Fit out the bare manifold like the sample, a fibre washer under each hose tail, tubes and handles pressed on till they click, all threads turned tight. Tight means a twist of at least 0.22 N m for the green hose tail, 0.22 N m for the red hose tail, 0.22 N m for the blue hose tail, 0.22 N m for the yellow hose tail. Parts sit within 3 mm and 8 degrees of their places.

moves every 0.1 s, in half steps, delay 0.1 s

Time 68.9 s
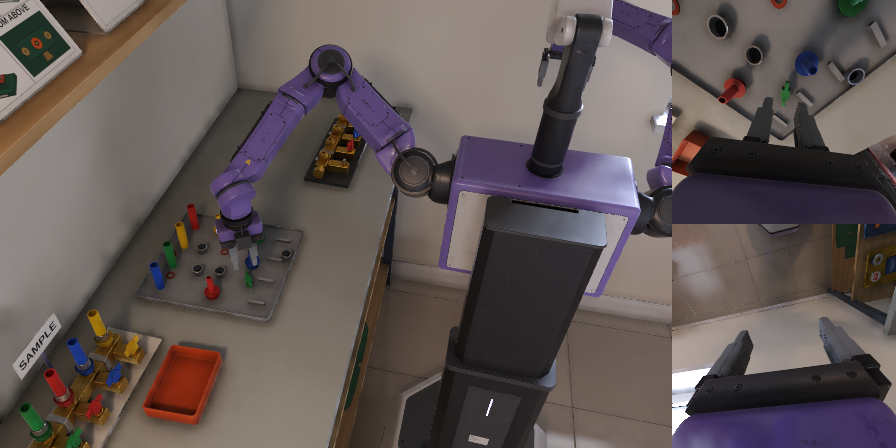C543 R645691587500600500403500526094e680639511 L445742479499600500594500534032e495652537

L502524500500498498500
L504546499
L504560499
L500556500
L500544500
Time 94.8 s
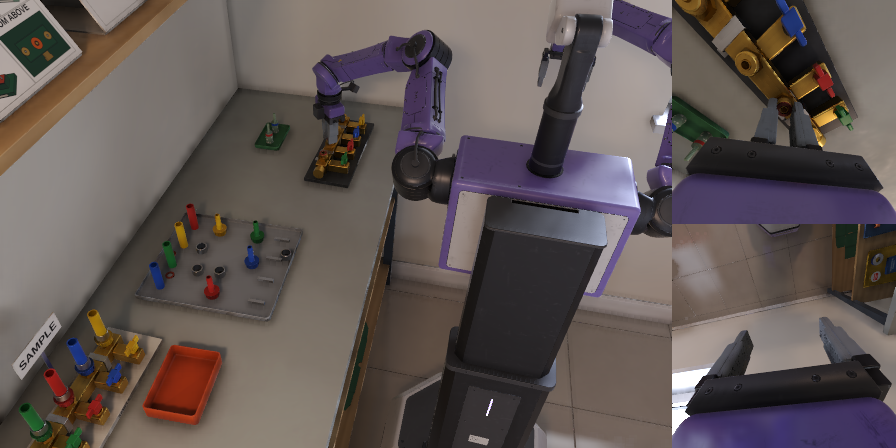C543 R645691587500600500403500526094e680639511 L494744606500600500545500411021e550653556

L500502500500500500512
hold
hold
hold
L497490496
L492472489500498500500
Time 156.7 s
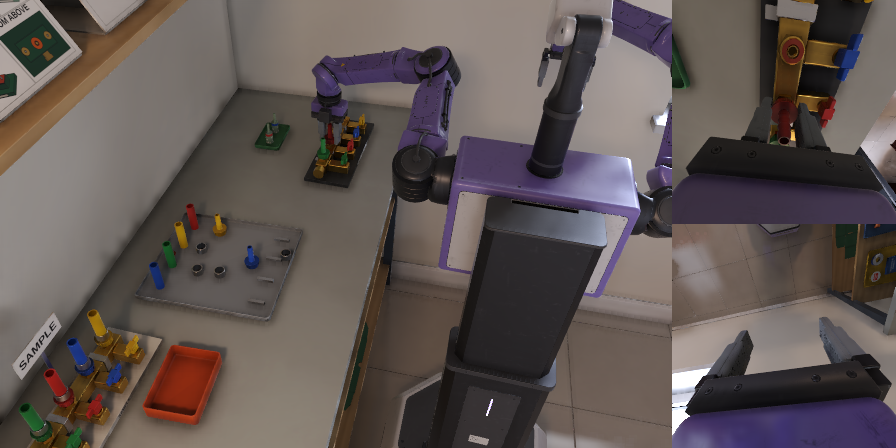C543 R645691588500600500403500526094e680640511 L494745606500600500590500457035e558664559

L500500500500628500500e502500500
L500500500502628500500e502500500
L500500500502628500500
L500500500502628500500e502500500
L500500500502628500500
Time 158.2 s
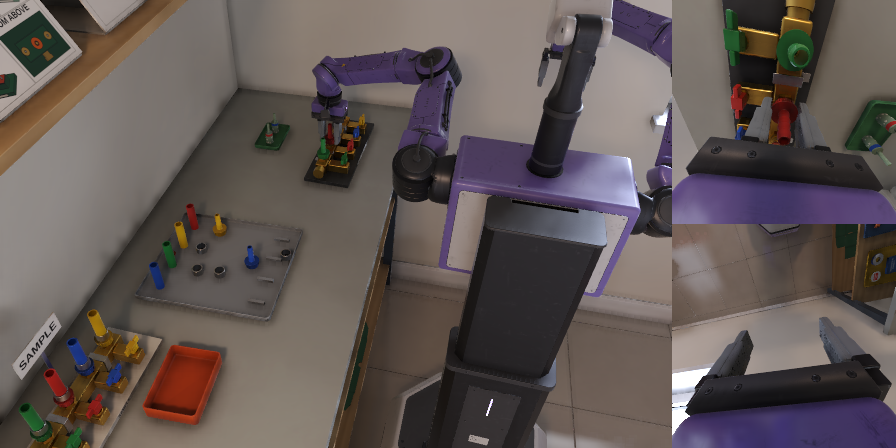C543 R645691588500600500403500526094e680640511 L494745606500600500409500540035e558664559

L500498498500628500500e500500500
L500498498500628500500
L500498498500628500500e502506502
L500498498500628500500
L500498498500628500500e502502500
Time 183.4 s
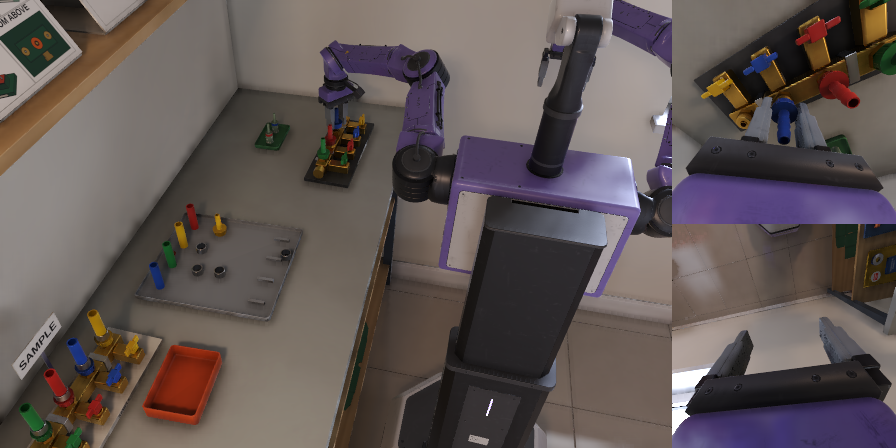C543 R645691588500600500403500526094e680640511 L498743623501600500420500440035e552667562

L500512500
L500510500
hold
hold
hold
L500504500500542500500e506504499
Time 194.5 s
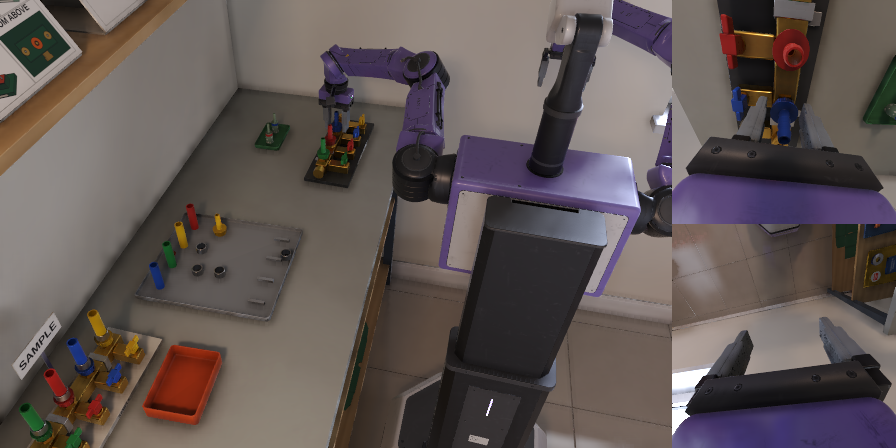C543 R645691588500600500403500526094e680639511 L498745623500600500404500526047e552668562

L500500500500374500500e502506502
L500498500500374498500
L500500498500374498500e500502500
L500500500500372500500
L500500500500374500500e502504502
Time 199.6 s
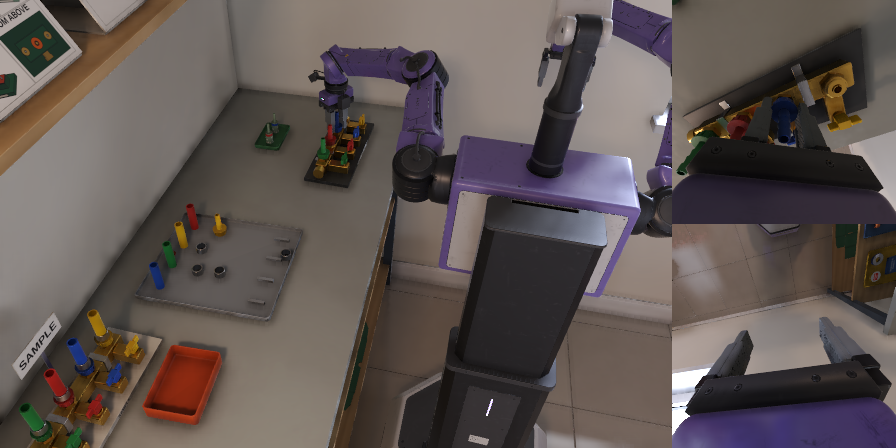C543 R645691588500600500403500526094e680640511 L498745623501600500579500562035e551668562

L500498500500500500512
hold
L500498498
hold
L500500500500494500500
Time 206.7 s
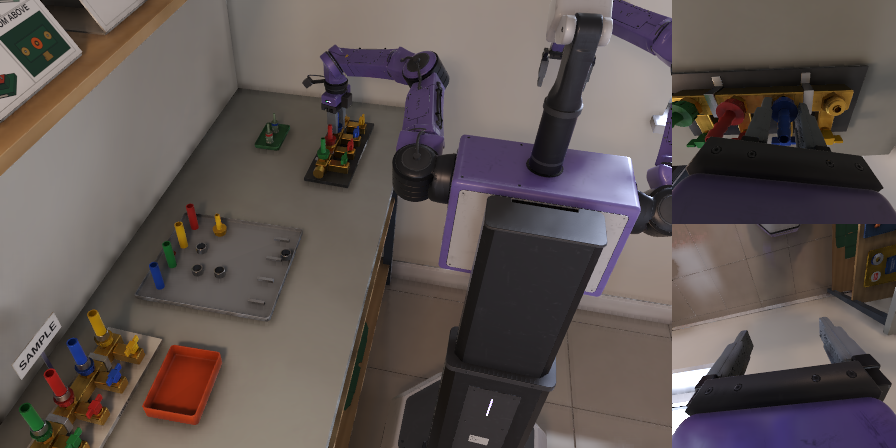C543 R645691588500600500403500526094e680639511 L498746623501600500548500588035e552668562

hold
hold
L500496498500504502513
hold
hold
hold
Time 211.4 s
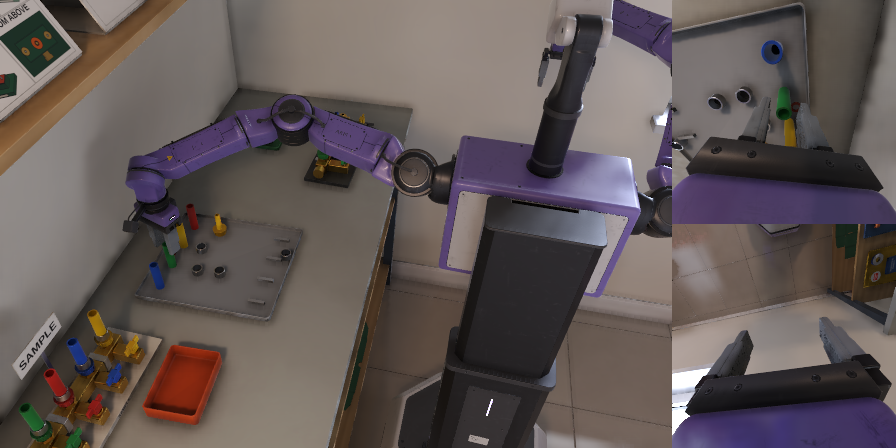C543 R645691588500600500403500526094e680640511 L397745494500600500416500554039e475673520

L500526498
L500516500
L500510500
hold
hold
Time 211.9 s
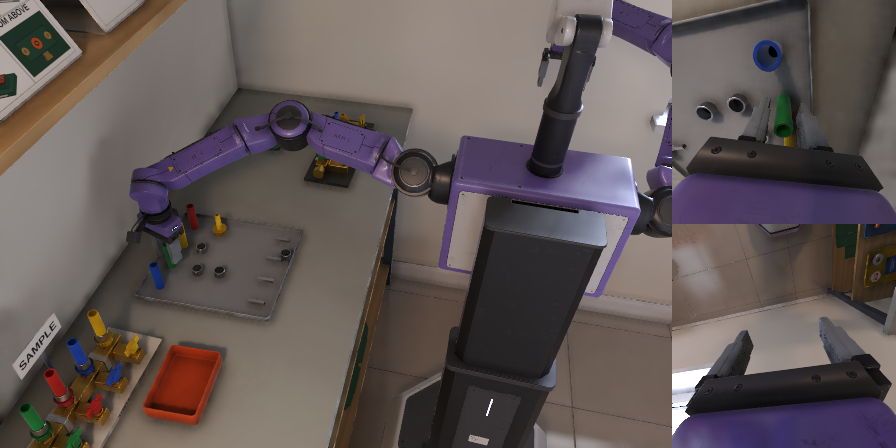C543 R645691588500600500403500526094e680640511 L396752494500600500416500554039e474675519

hold
L502500500500500500462
hold
hold
hold
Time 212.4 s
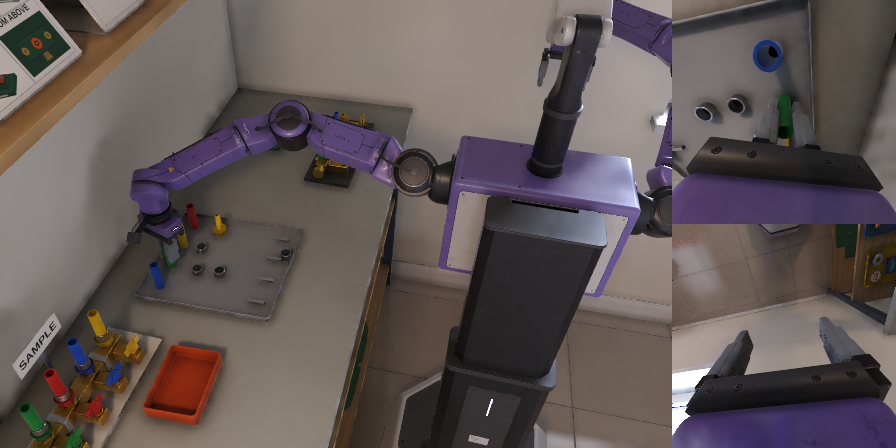C543 R645691588500600500403500526094e680640511 L397752494500600500416500554019e474675519

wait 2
L500476500
L502450502
L510424512500496500500
L527416525500490500500
L548418550500482500500
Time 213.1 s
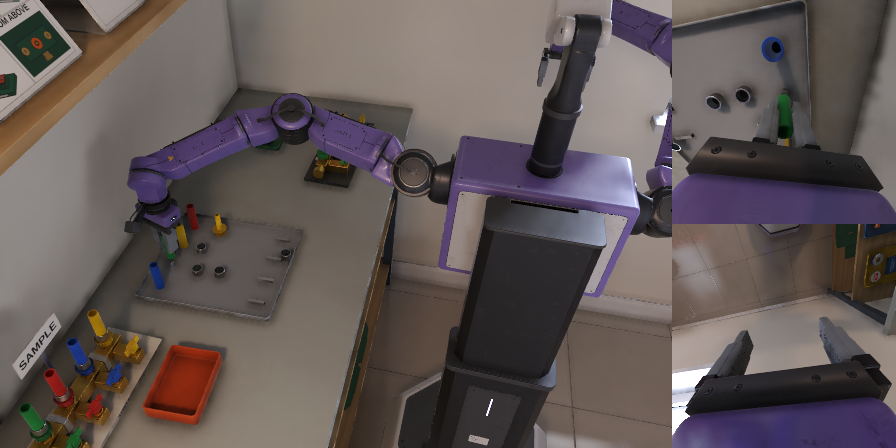C543 R645691587500600500403500526094e680640511 L398743495500600500415500553019e475672521

L568428568500476500500e567436573
L581442582500470500500e580440578
L588454589500468498500e586450575
L589464591500466498500e590458568
L591468591500466498500e593466562
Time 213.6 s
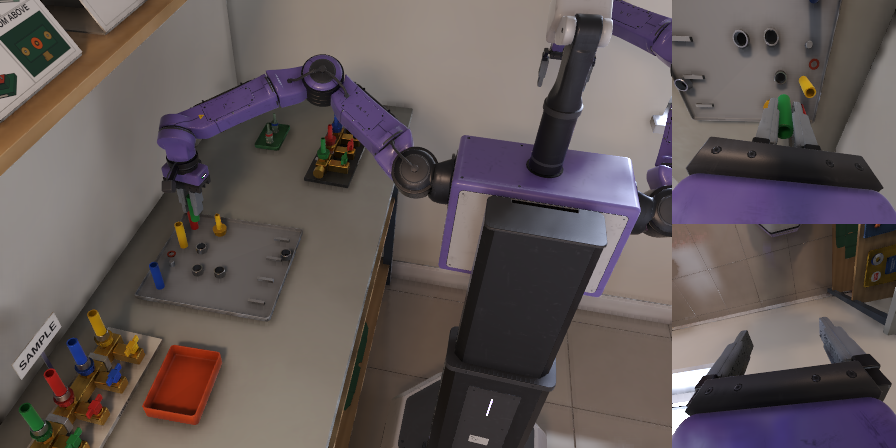C543 R645691588500600500403500526094e680639511 L414728512498600500406499533019e491658537

L591472592502466498500e598470554
L591474594502466498500e598476546
L591478594502466498500e599480540
L593480594500466498500e600484534
L593482594500466498500e601488525
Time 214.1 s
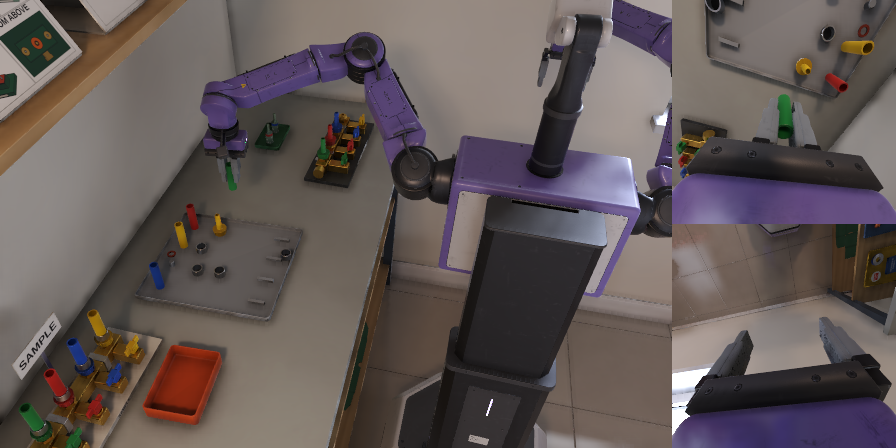C543 R645691588500600500403500526094e680640511 L435722534499600500400499506019e514651550

L591484594500466498500e599490518
L591486594502466498500e596494512
L591488594502464498500e593496507
L593490594500464498500e590498501
L591490594500466498500e585500496
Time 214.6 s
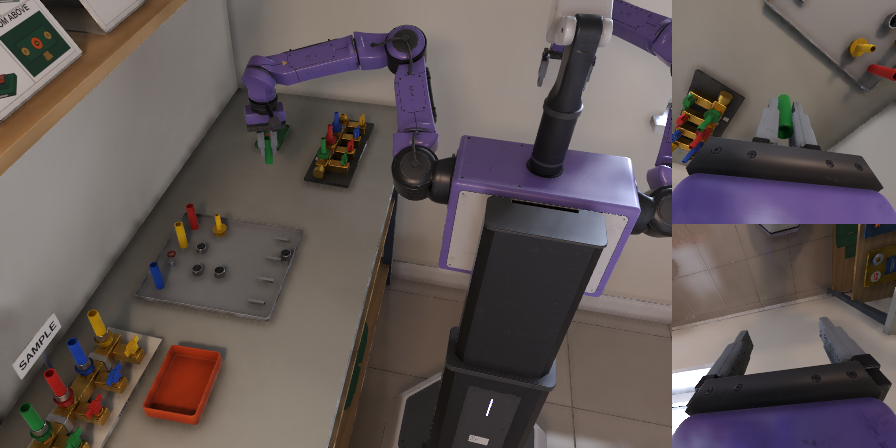C543 R645691588500600500403500526094e680639511 L457718556499600500402499478019e538649554

L593492594500466498500e578502493
L591494594502466500500e571504490
L589496593502466500500e563504488
L584496590502468500500e553506490
L574500577500472498500e541506492
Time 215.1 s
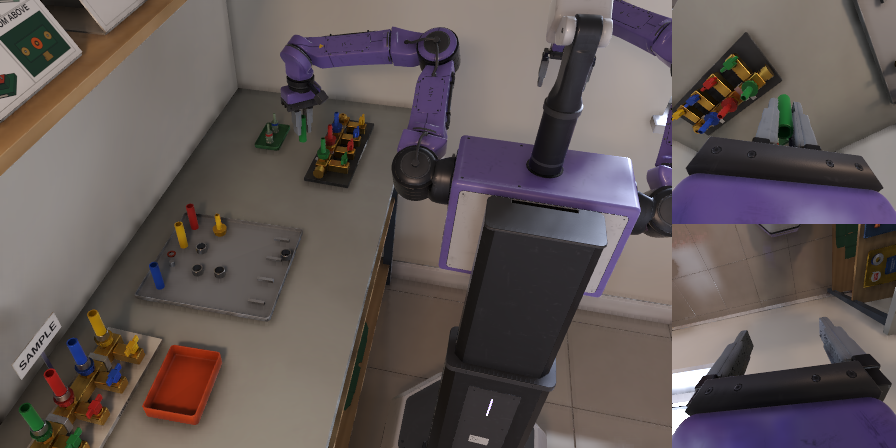C543 R645691588500600500403500526094e680640511 L478716578499600499412499452019e556650553

L561504562500478498500e529506494
L540514541502484498500
L523520524502490500500
L510520510
L503514504
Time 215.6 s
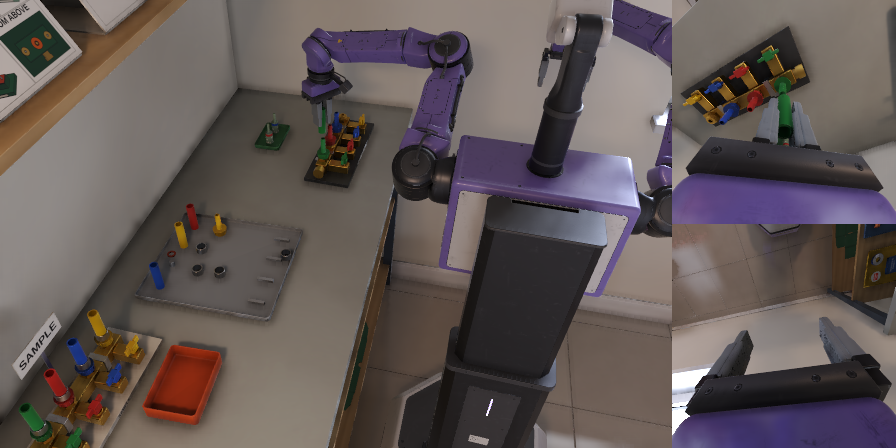C543 R645691588500600500403500526094e680639511 L489719589500600500420499440019e563652552

L500508500
hold
hold
hold
L500506498
L502514498500500498500
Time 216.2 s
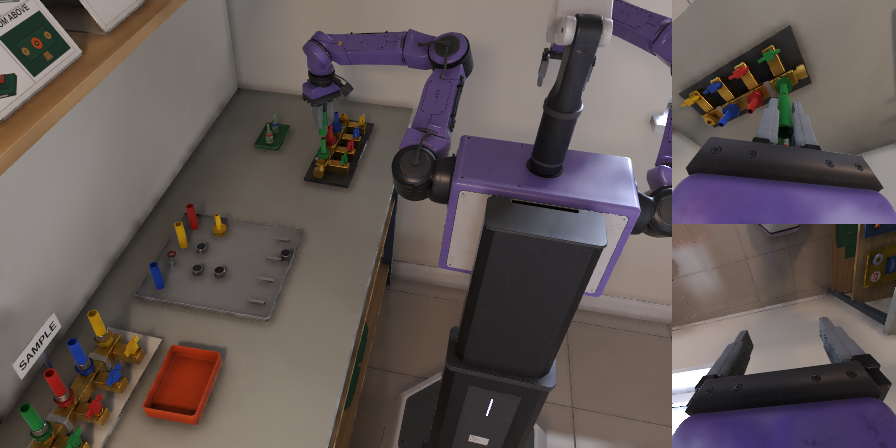C543 R645691588500600500403500526094e680639511 L489720589500600500420499440019e563653552

L502518498
L500518500
L500518500
L500520500
L500528498e503518507
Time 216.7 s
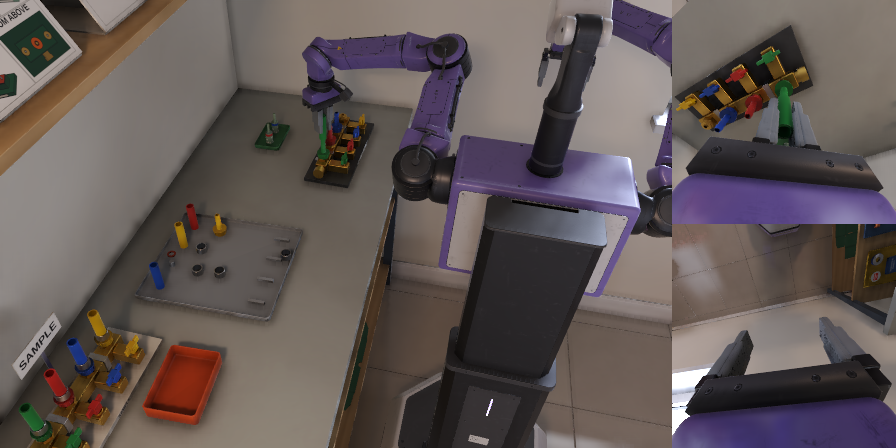C543 R645691588500600500403500526094e680639511 L489725589501600499420500440019e563654553

L500536498e502524512
L500542500
L500540500
L500536500
L500528498
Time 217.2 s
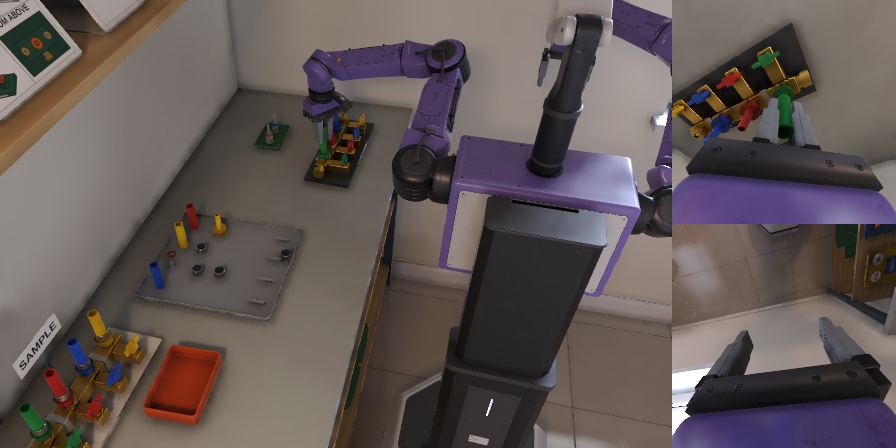C543 R645691588500600500403500526094e680639511 L489733589501600499420500440019e563658555

L500522498
L500520500
L500526500
L500530500
hold
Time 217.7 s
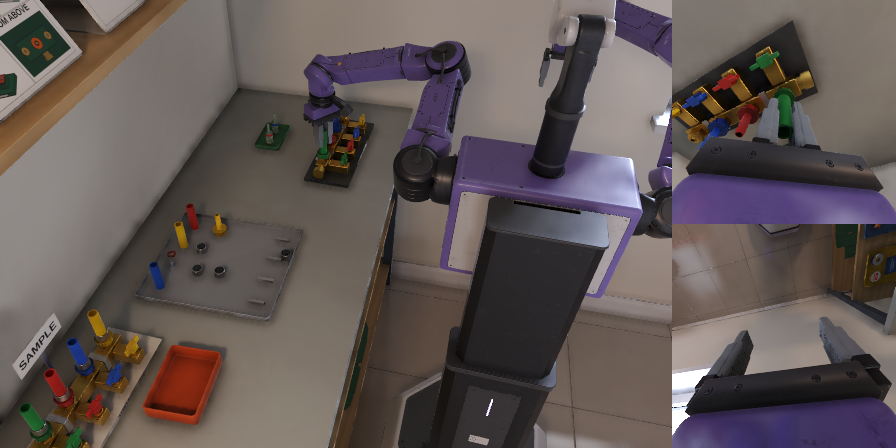C543 R645691587500600500403500526094e680639511 L489736589500600500420500440019e562659556

L500530498
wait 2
L500514498
L500502498e506504499
L500498500
L500494498
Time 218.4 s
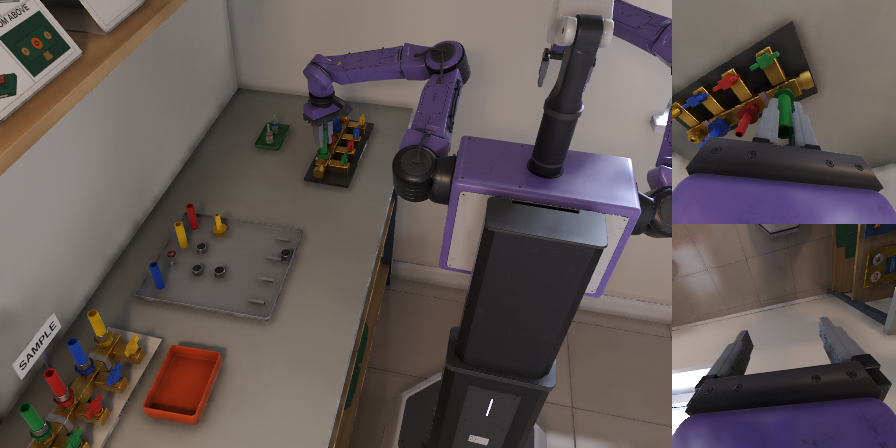C543 R645691588500600500403500526094e680640511 L489736589500600500420500440019e562659556

hold
hold
L500494498500500500517
hold
hold
hold
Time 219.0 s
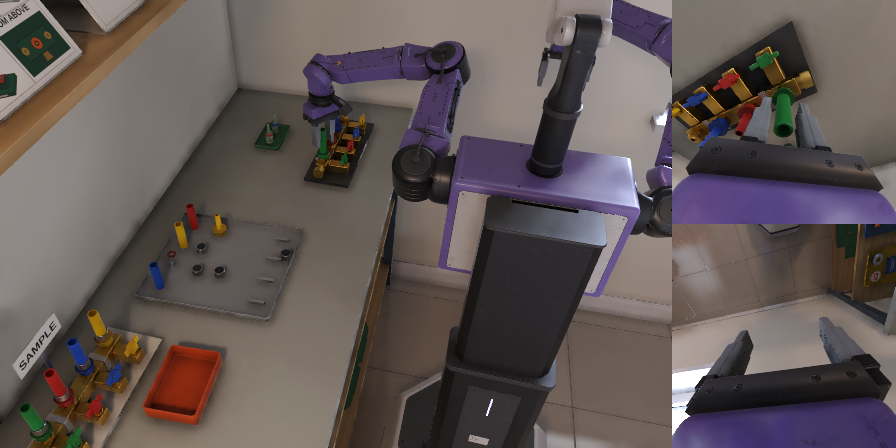C543 R645691588500600500403500526094e679640511 L489735589500600500420500440036e563659556

L500498502
L500480502
L500454500
L497426496500502500500e501468484
L490410490500506500500e496462480
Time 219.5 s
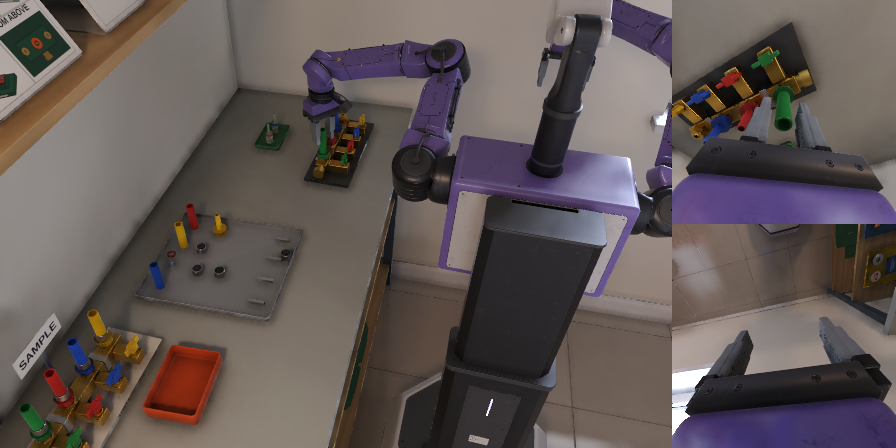C543 R645691588500600500403500526094e680640511 L489731589500600500420500440036e563657555

L463412464500520500500e481462485
L431428438502538502500e461462489
L404454415502552502500e445470498
L394478406504558501492e431478503
L389498401502560502500e420486507
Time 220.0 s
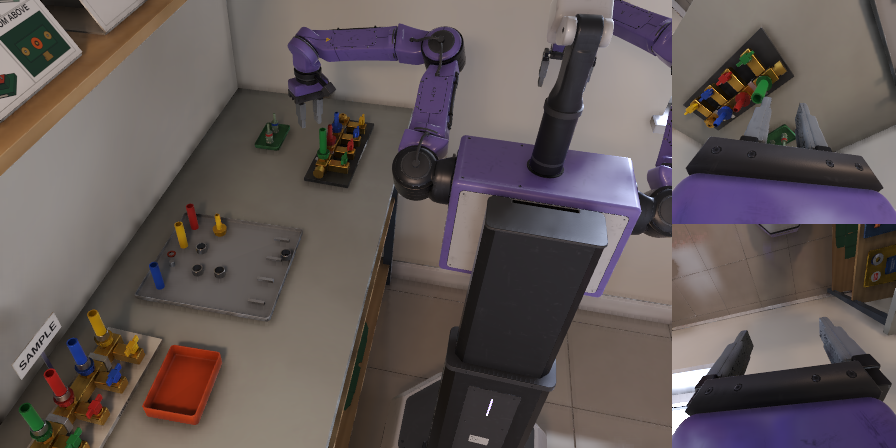C543 R645691588500600500403500526094e680640511 L478713579500600501409500458036e557648552

L391508401502560502500e409492505
L392516403502560502500e401496503
L392520403504560501500e393500496
L390526403504560501500e386504489
L391530401504558501500e382510480
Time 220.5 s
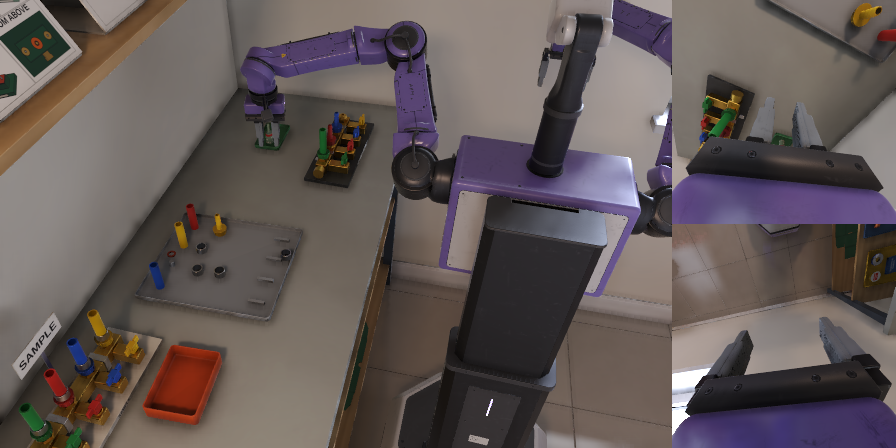C543 R645691588500600500403500526094e680639511 L453715556501600504400501506028e535646552

L392532403504558501500e378516470
L394534402504560501500e376522461
L394536404504560499500e376530450
L394538404502558500500
L394540404502558500500
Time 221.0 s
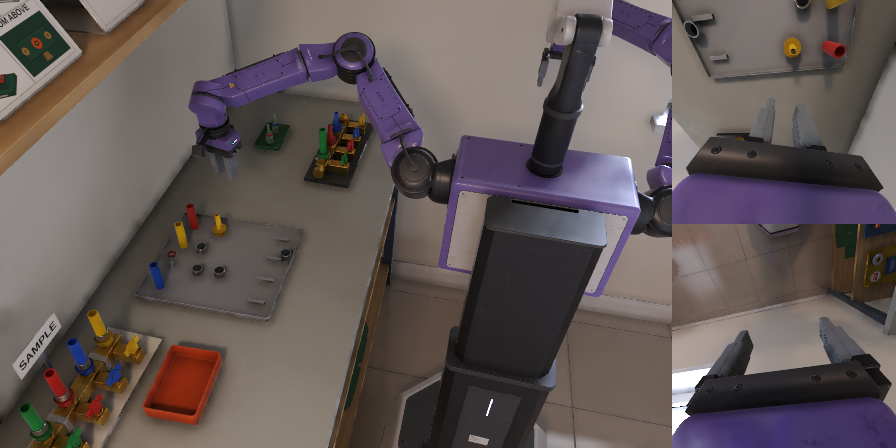C543 R645691588500600500403500526094e680639511 L427722533505600507415501552028e506650544

L394540406504558499500
L401540411504554499500
L414540421502548500500e415572419
L431536436502538502500e434572431
L446532451502530502500
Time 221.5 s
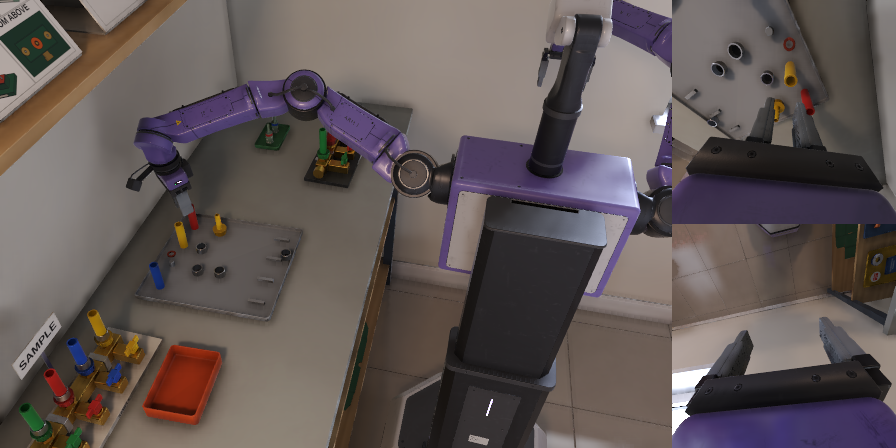C543 R645691587500600500403500526094e680640511 L404731512510599506446501584028e480662524

L464530470500520502500
L479528484500512502500
L489518494
L496508499
hold
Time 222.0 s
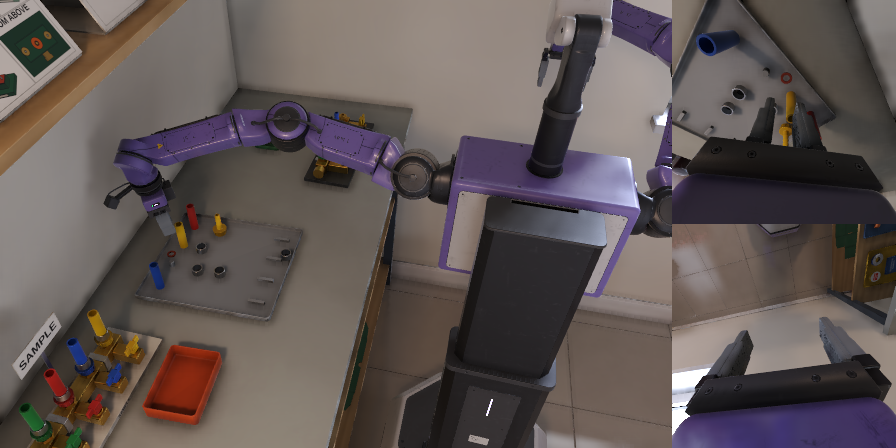C543 R645691587500600500403500526094e680640511 L396738504511599505460500592028e473673515

hold
hold
L500536500500498500500
L500572500500496498500
L500592500
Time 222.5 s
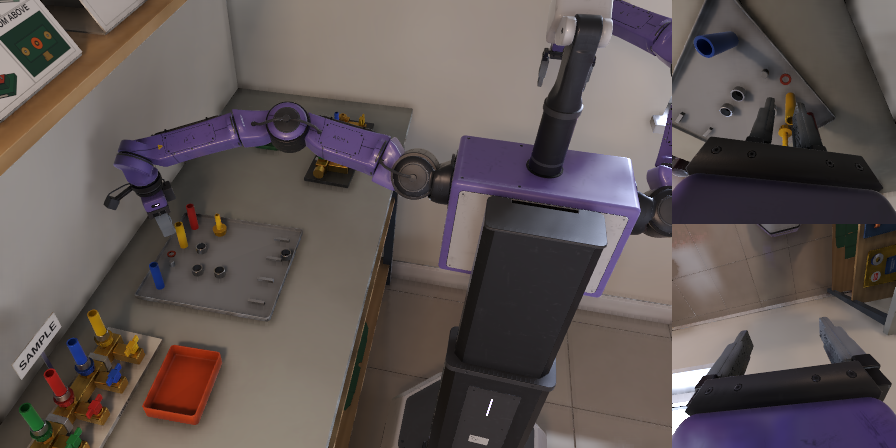C543 R645691587500600500403500526094e680640511 L396740505510599505459500591028e472674515

L498584500
L498564498
L500542498
L500524500
L502514500
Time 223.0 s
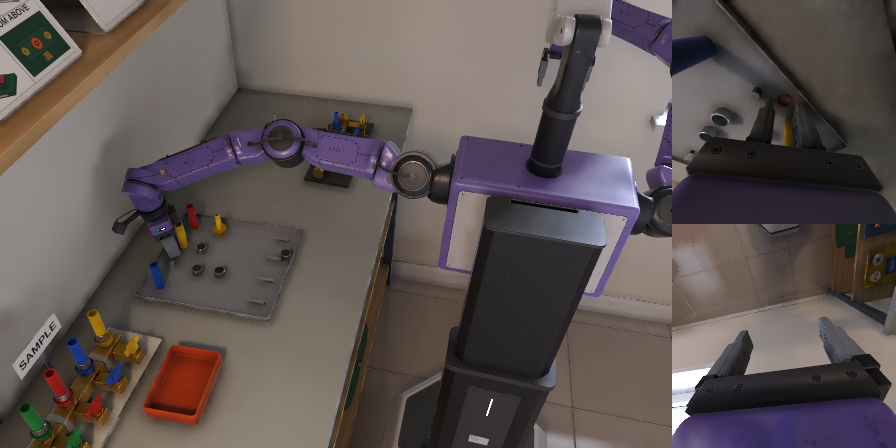C543 R645691588500600500403500526094e680640511 L396758504512599505458501591028e470683512

hold
hold
hold
hold
L500502500500500500490
hold
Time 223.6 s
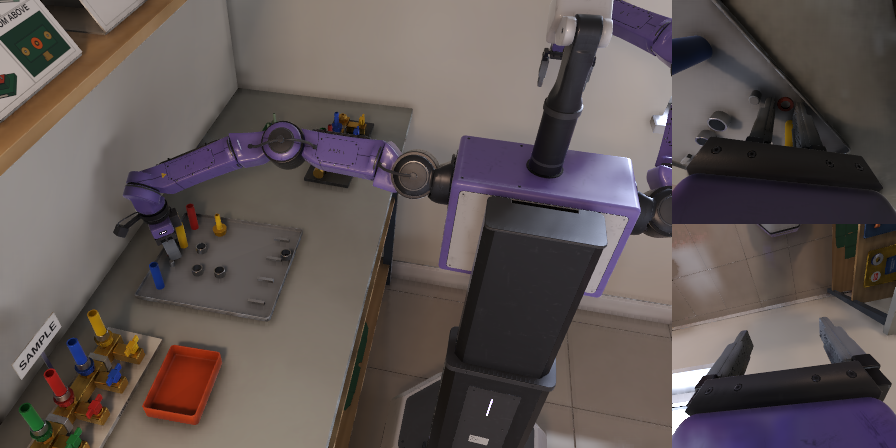C543 R645691587500600500403500526094e680640511 L396759504511599505458500591028e470683512

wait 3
L500502500500500500496
hold
hold
L500478500
L500452500
L500420502
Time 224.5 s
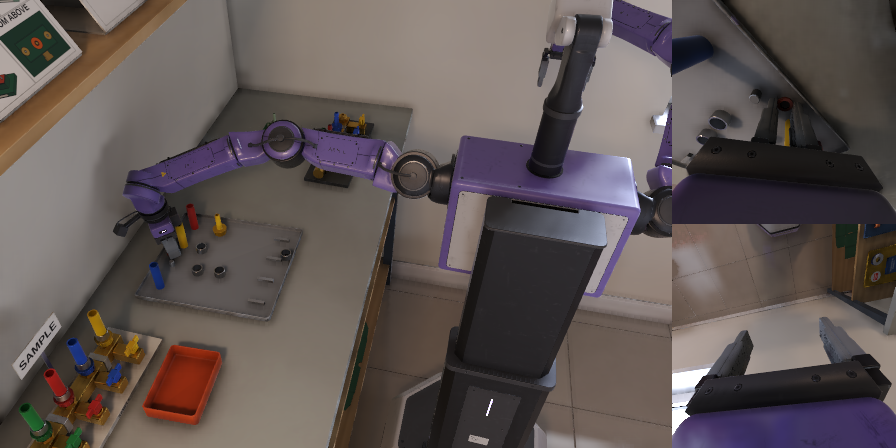C543 R645691588500600500403500526094e680640511 L396757504511599505458500591021e470683512

L504402501
L507380505500498500500
L515372515500494500500
L538390548500482500500
L565422583500472498500e564418577
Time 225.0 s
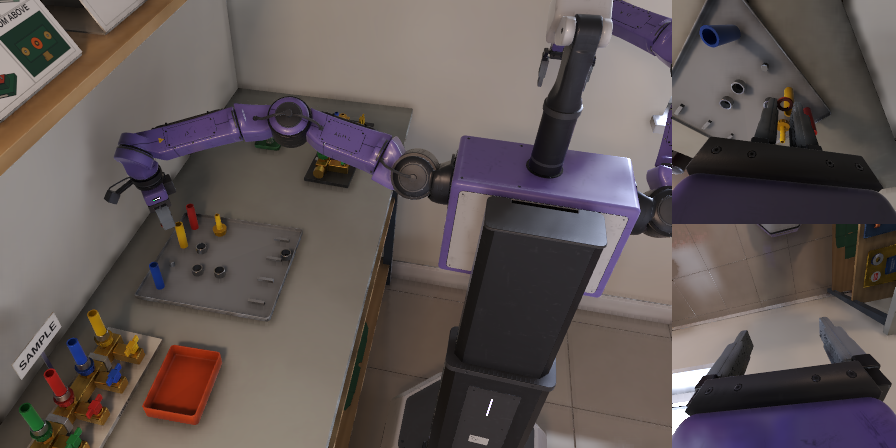C543 R645691587500600500403500526094e680640511 L397732506510599505456500590021e474671516

L586452610500464498500e582428596
L594470620500462498500e593440594
L597482622500460498500e598452585
L594488620500460498500e598462575
L594492618500460498500e598472565
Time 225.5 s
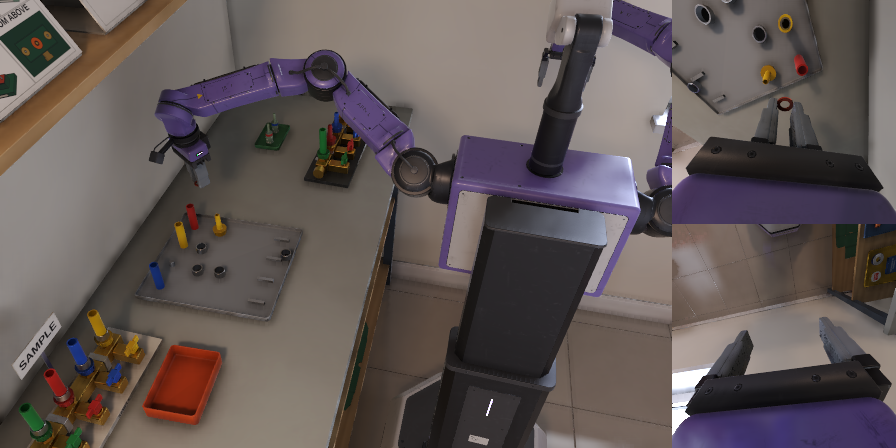C543 R645691588500600500403500526094e680640511 L417722532508599508431499573021e492654536

L594494620502460498500e598478556
L594496620502460498500e599484548
L594498620500460498500e598490542
L594502620500460498500e594496535
L594504620500460500500e591500529
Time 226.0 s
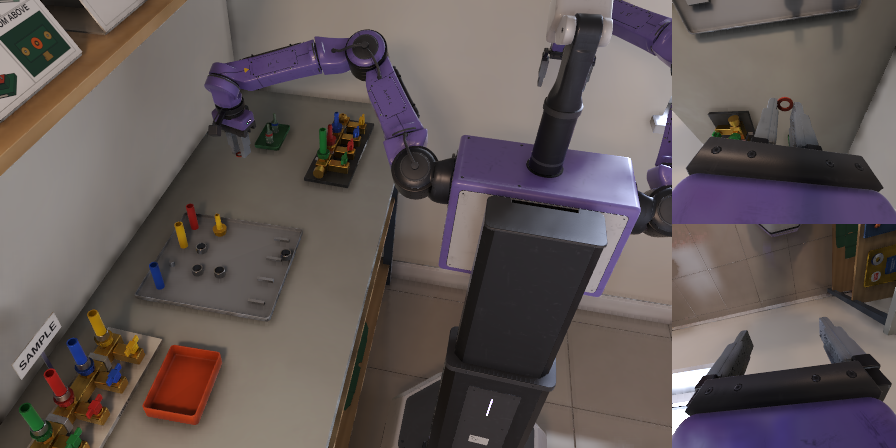C543 R645691588500600500403500526094e680639511 L439720560505599510412500547021e516649550

L592504619502460500500e588504522
L592506619500460500500e581510519
L592508619500460498500e574514516
L594510618500460498500e568516513
L592510619502460500500e561520511
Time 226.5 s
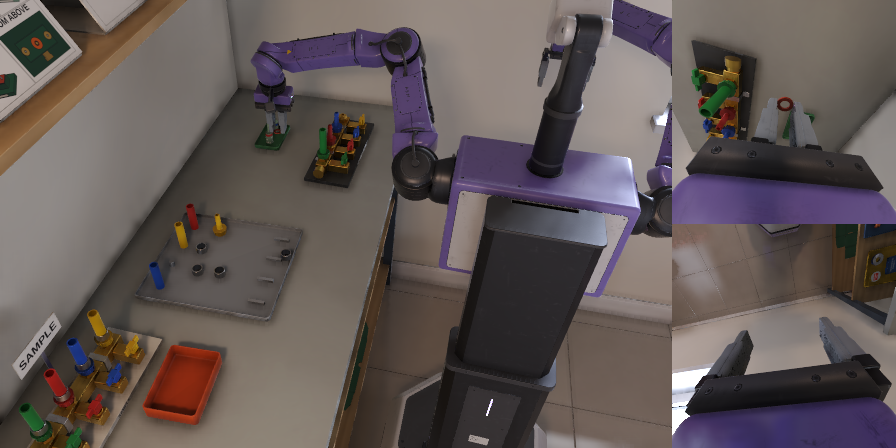C543 R645691588500600500403500526094e680639511 L461722588501599511401500516021e536651555

L592512619502460500500e553524510
L592514617502460500500e543528512
L592516617502460500500e533530512
L589522615502460500500e523538514
L589526615502462500500e513544516
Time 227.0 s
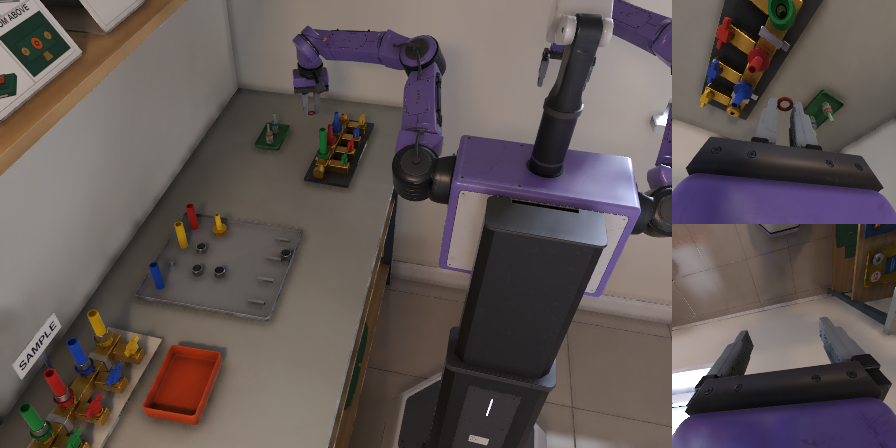C543 R645691588500600500403500526094e680639511 L482725616497599511401499483021e548657558

L584530606502464500500e502548520
L573532596502468500500e491546518
L557536575502474500500e485546519
L541538555502480500500
L523538532502488500500
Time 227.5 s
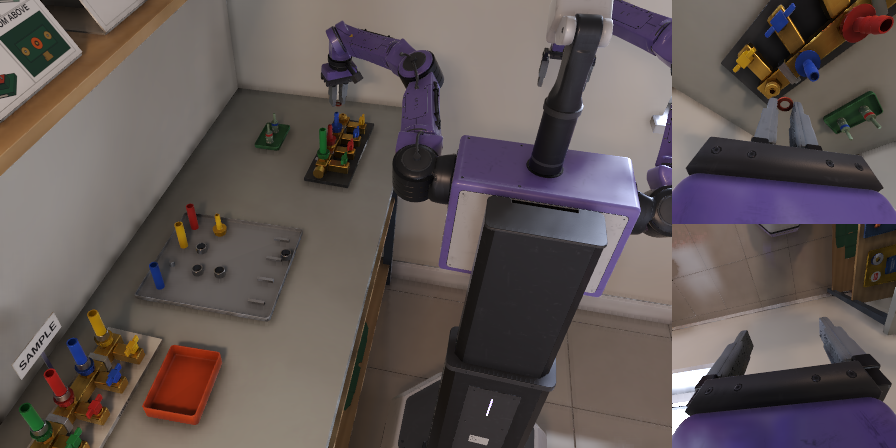C543 R645691588500600500403500526094e680639511 L500733638495599510409499458021e549668562

L509536515
L501528504500498500500
L500518500
L500508500
hold
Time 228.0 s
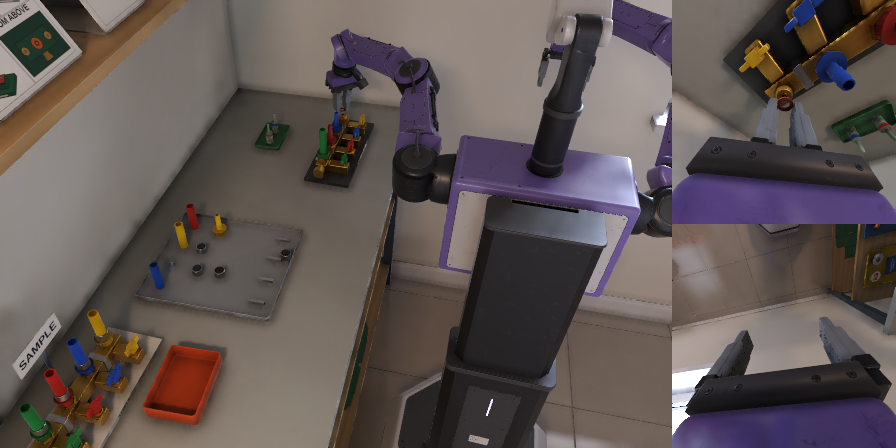C543 R645691588500600500403500526094e680639511 L502740641494599510411499455021e547673564

hold
hold
L500506500502500498500
L502512500
L502516500
L502514500
